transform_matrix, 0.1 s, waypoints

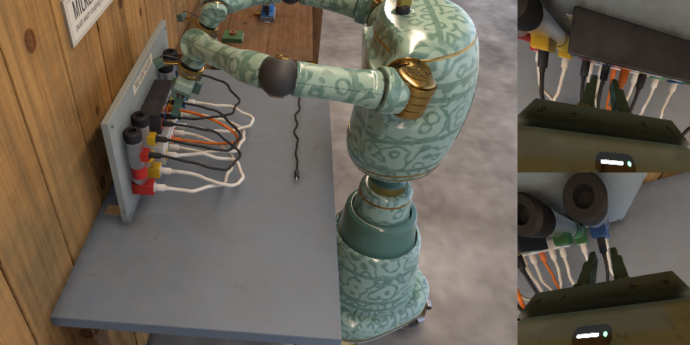R 657 -159 213, 36 0 -93, 1 -100 0, 25. L 657 103 213, 36 0 -93, 1 -100 0, 24. Base. Camera 335 1298 983, 5 -77 -64, -100 -8 1
right matrix: 0.932 0.014 0.361 0.657 0.013 -1.000 0.004 -0.159 0.361 0.001 -0.933 0.213; gripper: 0.025
left matrix: 0.934 0.007 0.358 0.657 0.008 -1.000 -0.001 0.103 0.358 0.004 -0.934 0.213; gripper: 0.024
base: 0.000 0.000 0.000

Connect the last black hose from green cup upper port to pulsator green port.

right matrix: 0.930 -0.076 0.359 0.630 -0.070 -0.997 -0.029 -0.173 0.360 0.002 -0.933 0.230
left matrix: 0.926 0.133 0.354 0.622 0.126 -0.991 0.044 0.104 0.357 0.004 -0.934 0.229
